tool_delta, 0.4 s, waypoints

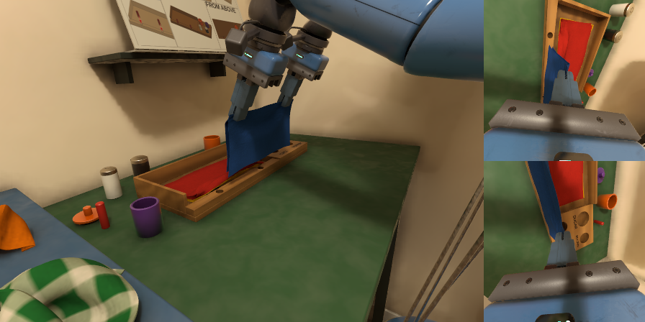R 100 70 636, -36 89 28, -71 -46 54, 2. L -11 71 490, -36 89 28, -71 -45 54, 2. Base. Camera 249, -2 33 94, 100 6 0

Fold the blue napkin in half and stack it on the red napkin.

R549537518489501500499 L549537518488501499499
